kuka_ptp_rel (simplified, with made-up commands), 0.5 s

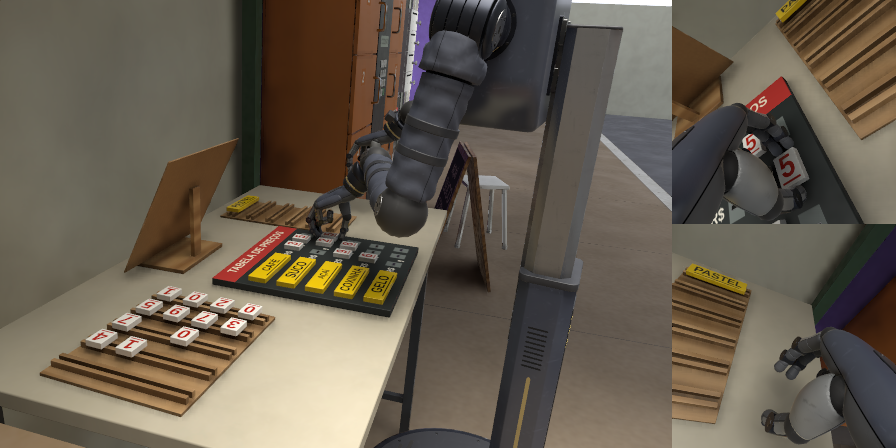R joints 26 74 -63 118 15 -38 84, 460 -298 979, 11 21 -97, 99 -9 10, 43, tips 15 18 125, 24 75 126, 6 76 125, -10 40 66, -22 39 59. L joints 10 9 -59 100 -21 -84 69, 404 -1 883, 0 0 -100, -99 -16 0, 42, tips 15 -18 125, 24 -75 126, 6 -75 125, -10 -41 58, -22 -40 53. Torso joints 879. Base. Camera -164 1169 1344, 41 -86 -32, -89 -44 6

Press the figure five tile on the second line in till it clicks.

R: PTP_REL {A1 0.03, A2 -0.04, A3 -0.01, A4 -0.03, A5 0.04, A6 -0.02, A7 -0.05}
R: GRIP(42.7)
L: PTP_REL {A1 0.93, A2 -0.12, A3 0.42, A4 1.63, A5 -1.55, A6 -1.34, A7 -0.62}
L: SET_ring({ring_x 0.2, ring_y -1.2, ring_z 5.1})
L: SET_little({little_x -0.5, little_y 0.0, little_z 1.8})
